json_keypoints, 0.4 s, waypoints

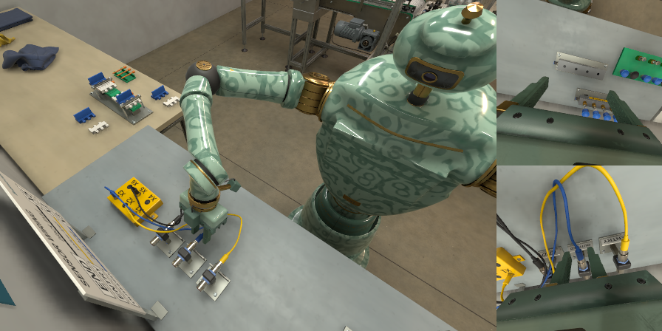R 576 -269 940, 30 0 -95, 1 100 0, 31. L 539 221 1113, 0 0 -100, 0 100 0, 110. Base. Camera 682 -21 1531, -47 -38 -79, -61 79 -2
{"right": {"points": [539.7, -268.2, 1054.5, 575.4, -294.2, 940.0, 575.9, -243.4, 940.0]}, "left": {"points": [539.5, 221.1, 1232.7, 539.2, 286.1, 1112.7, 539.3, 156.1, 1112.7]}, "base": [0.0, 0.0, 0.000]}

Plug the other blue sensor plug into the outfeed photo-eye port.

{"right": {"points": [512.9, -267.6, 1116.3, 548.7, -293.5, 1001.8, 549.2, -242.7, 1001.8]}, "left": {"points": [538.7, 221.1, 1233.1, 538.7, 286.2, 1113.2, 538.7, 156.2, 1113.0]}}
